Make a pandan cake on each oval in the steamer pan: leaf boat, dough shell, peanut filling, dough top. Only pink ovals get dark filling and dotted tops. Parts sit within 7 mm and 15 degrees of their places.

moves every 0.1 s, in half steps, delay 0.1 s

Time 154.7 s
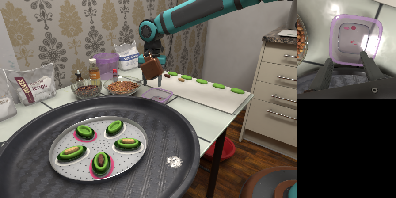C528 R504589461500600499596500473053

R579498613503528500500
R579496613501528501500
R580496610500530500500
R580498610501530499500
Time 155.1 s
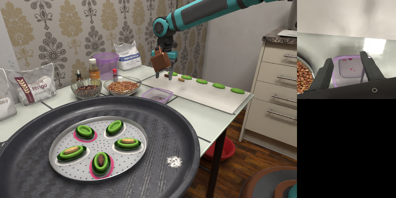C528 R518589481499600499590501457053

R580498610501528499500
R580500610501528499500
R578504608501528499500
R575512605501528499500
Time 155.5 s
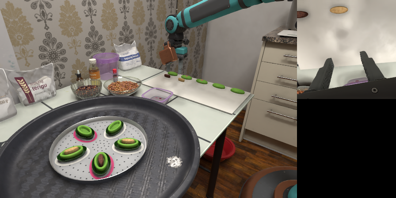C528 R532589501499600499581500441053

R564528588501522499500
R549540567501518499500
R528544537
R513534516
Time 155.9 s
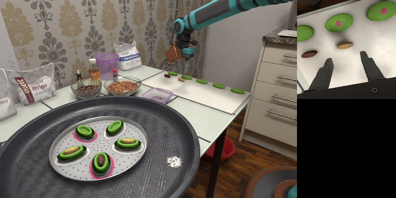C528 R541596514500600499573500432053

R504520501
R501506499501500501500
hold
hold
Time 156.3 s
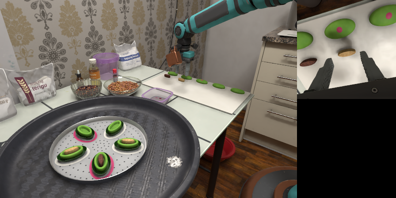C528 R542599515500600500573500432053

hold
hold
hold
R499498496
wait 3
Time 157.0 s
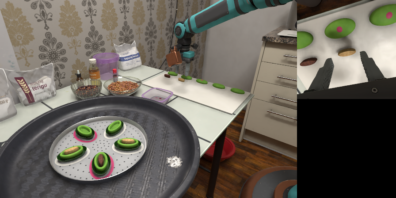C528 R542599514499600500573500432053

R501508496
R501518496501502499500
R501528496
R500530497
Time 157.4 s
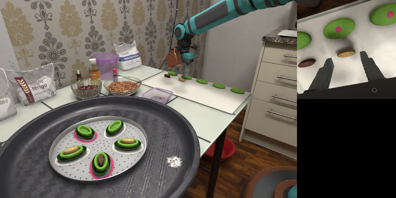C528 R542602514500600500573500431053

R501526499500500500500
R501518499500500500493
R501510499
R500506497
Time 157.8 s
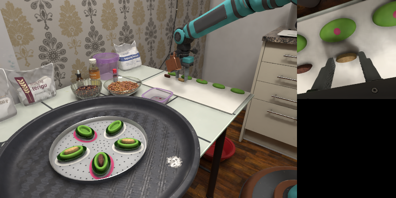C528 R542606514500600500573500431046

hold
hold
hold
R501496499500500500492
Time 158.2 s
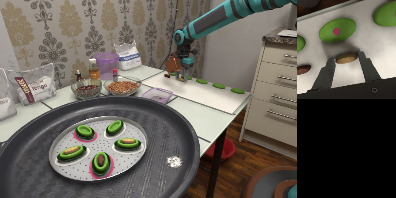C528 R542607514500600500573500431046

hold
hold
hold
R500498497500500500494
hold
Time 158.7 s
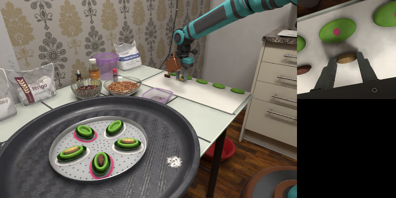C528 R542606514500600500573500431039

hold
hold
R501486499
R500472497
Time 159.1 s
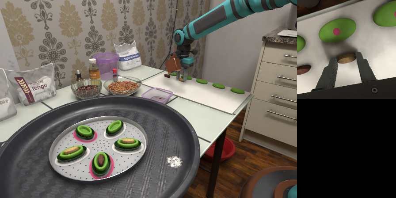C528 R542606514500600500573500431037

R497444494500502500500
R492424486500504500500
R476412462501512501500
R460420433500520500500
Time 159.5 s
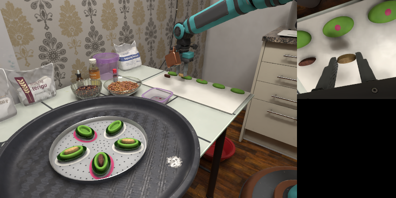C528 R540595512500600500571500429036

R440444407500526500500
R430468395500530500500
R428488389500534500500
R428494386499534501500
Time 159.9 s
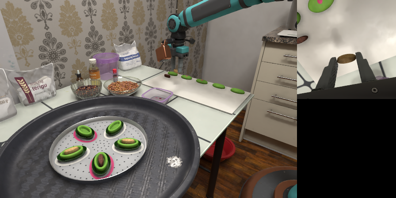C528 R529588495501600500557500418037

R428498386499534501500
R426498388499534501500
R425498386500534500500
R426498388501534501500
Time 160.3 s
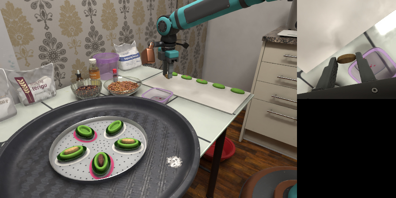C528 R516588475501600500538500408037

R426498388500534503500
R428498386499534501500
R428498386499534501500
R426498388499534501500
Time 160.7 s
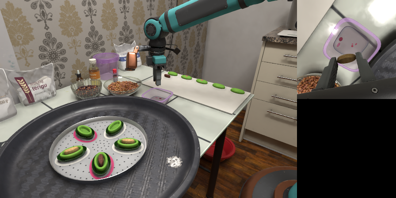C528 R502588456501600500518500402037

R426498388499534501500
R426498388499534501500
R426498388500534500500
R428496389500534500500
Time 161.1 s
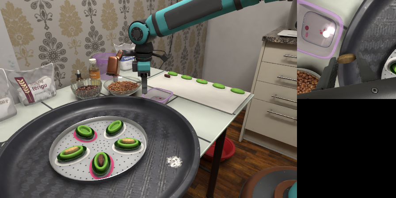C528 R489588436500600500497500400037

R428498389499534501500
R428500389499534501500
R428506389499532501500
R430514395499532501500
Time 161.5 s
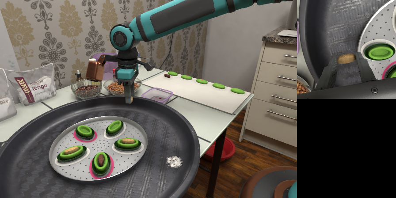C528 R476588416501600500476500403037

R442524409499528501500
R454532427500522503500
R472534454500514500500
R488528476
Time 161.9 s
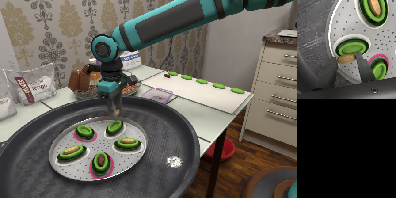C528 R466594402500600501462501408037

R496516493
R501506499499500501500
hold
hold
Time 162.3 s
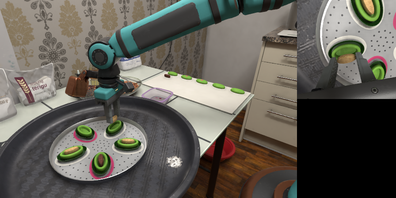C528 R466596401500600500461500408037

hold
hold
hold
R503496503
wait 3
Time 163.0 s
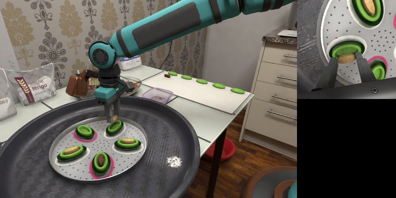C528 R466596401500600500461500408037

R501508501
R501520501
R501528501
R501528501
R503520500
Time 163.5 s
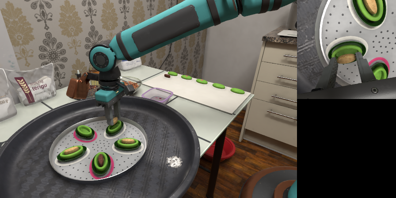C528 R466600402500600500461500408037

R503512500
R503504500
R501500501501500501517
hold
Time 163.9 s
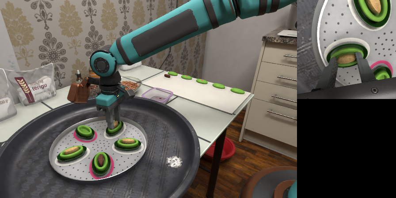C528 R466603402500600500461500408038

hold
hold
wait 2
R503486500
R503472503500498500500
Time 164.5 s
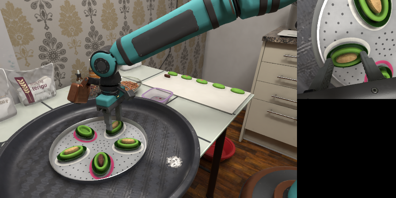C528 R466603402500600501461500408054

R507448513500496500500
R515432530500490500500
R530434563500482500500
R544448594500474500500
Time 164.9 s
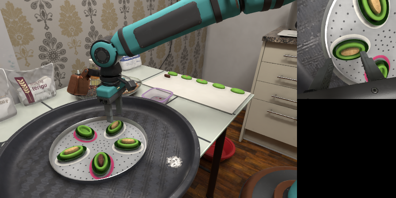C528 R468593406500600501466500406054

R553470617500468500500
R557484624500466500500
R557494624500464500500
R557496624500466500500
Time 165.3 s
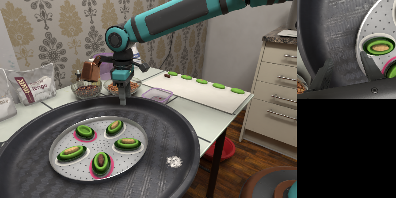C528 R477589427500600500486500401054

R557496624500466500500
R558498625501466499500
R558498625501464499500
R557498624501464499500
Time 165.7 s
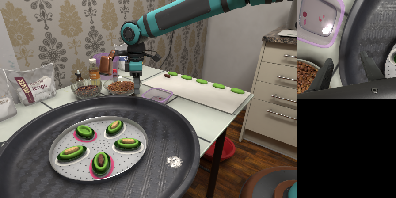C528 R487589449500600500507500400054

R555498622500464500500
R557498621501466499500
R558498622501466499500
R557496624501466499500
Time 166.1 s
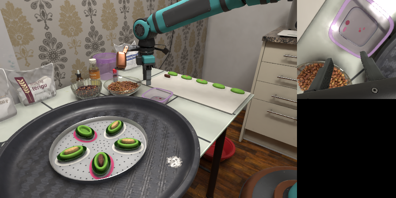C528 R497589471500600500529500404054

R557496624500464500500
R555498622500464500500
R555498622501464499500
R555498622503466500500
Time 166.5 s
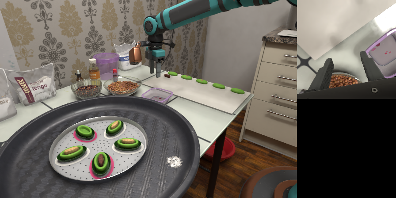C528 R507589493500600499549499413054

R555498622501466499500
R557500621501466499500
R555502619501466499500
R554512615501466499500
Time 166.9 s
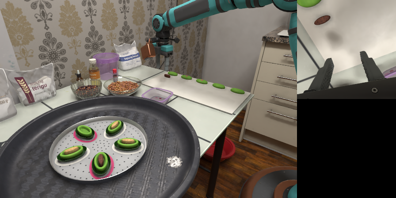C528 R517589515500600499567499426054

R544528597500472500500
R535542572500478500500
R518544541
R508532517503494500500
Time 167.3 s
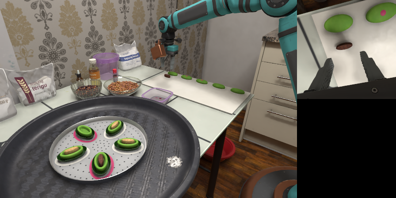C528 R523596530500600499577499436054

R503518503
hold
hold
hold
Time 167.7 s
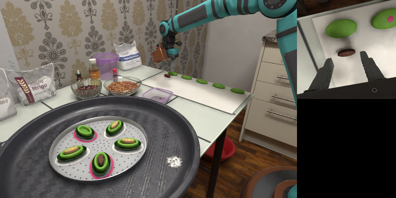C528 R524599530500600500577500437054

hold
hold
R500496497
R499496496
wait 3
R500508497500502500500
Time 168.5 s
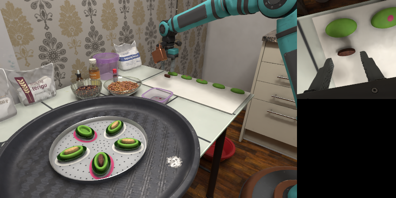C528 R523599530500600500577500437054

R500520497500504500500
R501530499
R501530499500504500500
R501526499
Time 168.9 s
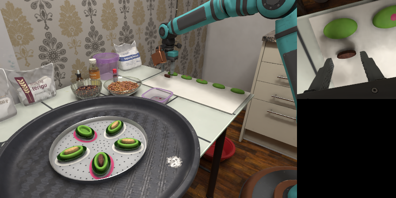C528 R524603530500600500576500435054

R500518497500502500493
R500510497
R500504497
hold
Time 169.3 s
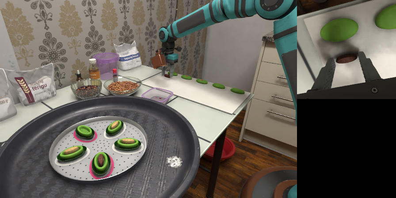C528 R523606530500600500576499435047

R501500499
R501498499501500501492
hold
hold
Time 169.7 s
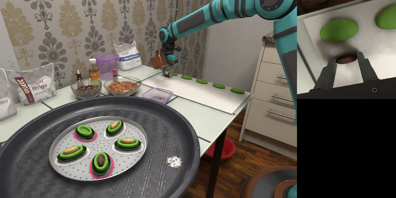C528 R523607530500600500576500435040

hold
R500496497500500500494
hold
hold
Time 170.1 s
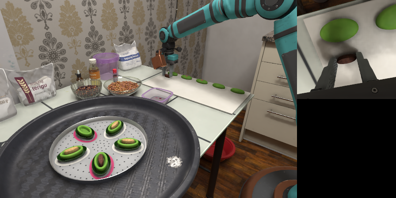C528 R523607530500600500576500435038

hold
R501486499
R500472497
R500446494
R494426486
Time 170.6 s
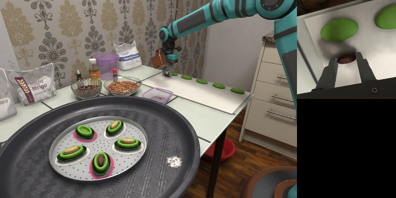C528 R523604530500600500576500435036

R479414462
R460420433
R443442407
R435466393
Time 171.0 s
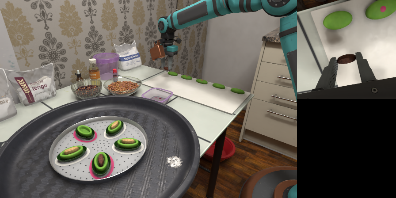C528 R519591523500600500576500435036

R433488386499498499500
R432494385
R432496385
R432496385500500500500
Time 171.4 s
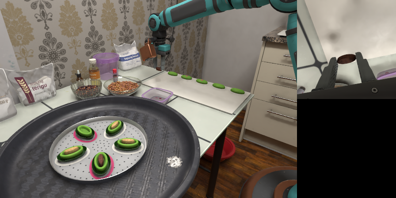C528 R507588503501600500576499435036

R432496385
R432498385
R432498385
R432498385
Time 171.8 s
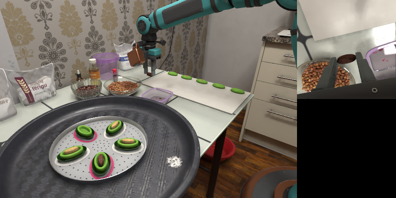C528 R494588483501600500576499435036

R430496386
R432498388
R432498388
R433498386
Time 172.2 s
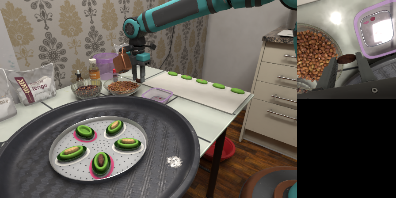C528 R482588463501600500576499435036

R432496385
R432496385
R430496386
R432498388
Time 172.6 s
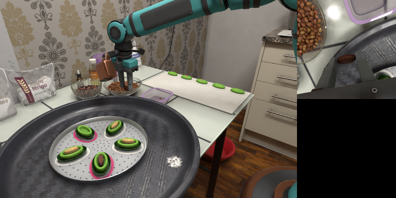C528 R469588443501600500576499435036

R432498388
R433498386
R433498386
R435500388
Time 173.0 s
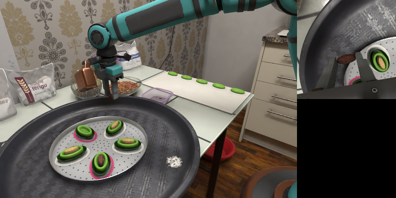C528 R457588423501600500576500435036

R433506389
R435514393
R444524406
R457532427
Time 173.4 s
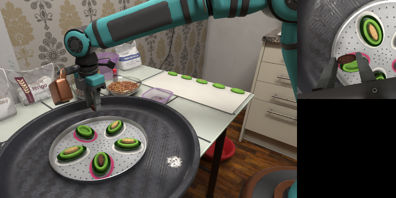C528 R445590403501600500576499435036

R476534456
R489528477
R499516493
hold
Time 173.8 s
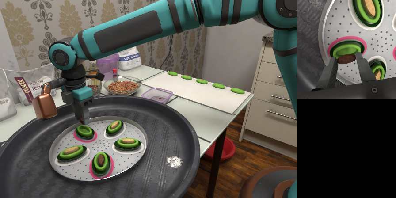C528 R440596396501600500576499435036

hold
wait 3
R503496503
R504496504
hold
